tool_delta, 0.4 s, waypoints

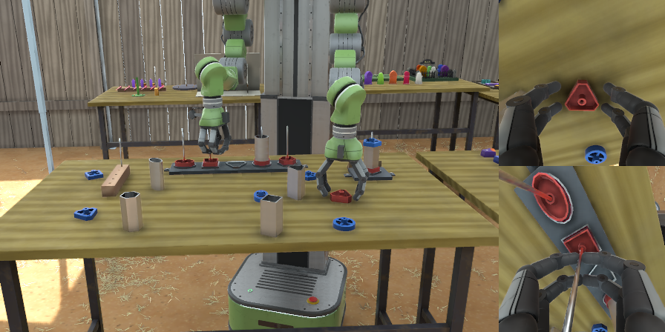R -112 426 1437, 2 100 -4, 46 3 89, 0, tips 18 -10 131, 18 7 130, -18 7 130, -18 -6 131. L 235 455 1176, 0 100 0, 93 0 -36, 64, tips 18 40 147, 18 -40 147, -18 -40 146, -18 40 147. Base. Camera 478, 0 31 95, 100 2 0

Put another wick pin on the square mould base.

R501502512500500500499t501503498i500498499m500497498r500503498 L501500501500500500501i500500500m500500500r500501500
